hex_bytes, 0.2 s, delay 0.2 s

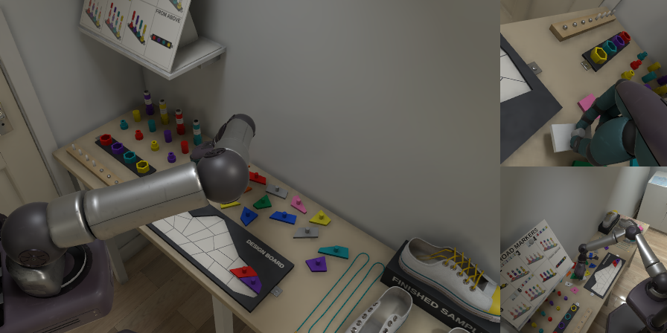R -130 889 892, 0 100 0, -92 0 38, 0, tips 15 36 125, 16 59 126, 7 44 69, -10 40 61, -21 40 56. Camera 955, 0 69 72, 100 -1 0

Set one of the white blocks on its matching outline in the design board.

9027EF8037FF80AB8AFFF8008008008008008008008017EE8018057F37FC80E7EF
